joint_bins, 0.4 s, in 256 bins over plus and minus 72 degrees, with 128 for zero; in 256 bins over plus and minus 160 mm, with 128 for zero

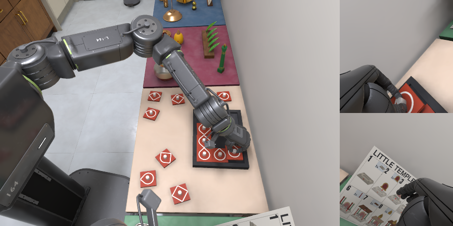R joints 121 38 -111 106 -103 68 -108, 556 -121 277, 0 0 -100, 100 0 0, 81, tips 13 -10 103, 18 89 104, 3 90 105, -11 90 102, -24 88 86. L joints 87 44 -108 87 54 -48 65, 626 226 56, -1 0 -100, -100 -4 1, 2, tips 13 -28 104, 13 -48 106, 6 -37 53, -9 -36 47, -18 -35 43. Torso joints 583. Base. Camera 531 -122 703, -19 57 -80, 97 22 -7

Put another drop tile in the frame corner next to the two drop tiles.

128 128 128 128 128 128 128 255 128 128 128 128 128 128 128 128 128 128 128 128 128 128 128 126 126 129 125 128 128 129 0 128 128 128 128 128 128 128 128 128 128 128 128 128 128 128 128 128 128 128
